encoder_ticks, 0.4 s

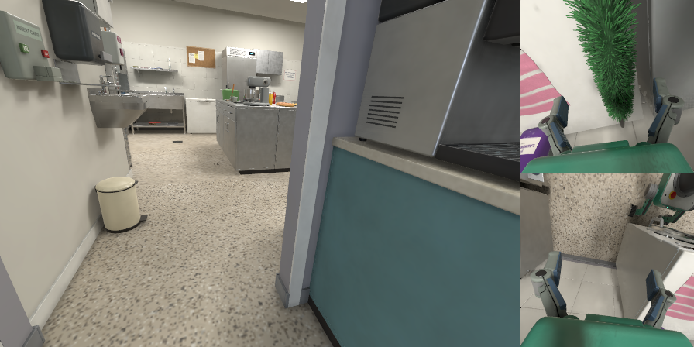R joints 162 -15 -39 122 28 -57 -51, 352 -430 983, 0 0 -100, 0 100 0, 116. L joints 147 31 25 96 -47 -56 22, 560 336 958, 20 -3 -98, 12 99 0, 116. Torso joints 180. Base. Camera -1717 4614 1046, -30 -89 -34, -95 30 5
3894,1873,1610,3433,2366,1404,1464,116,3718,2401,2332,3139,1513,1410,2297,116,180,0,0,2048

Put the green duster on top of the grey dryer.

3894,1872,1609,3433,2365,1405,1464,116,3714,2410,2324,3128,1509,1411,2280,116,180,0,0,2048
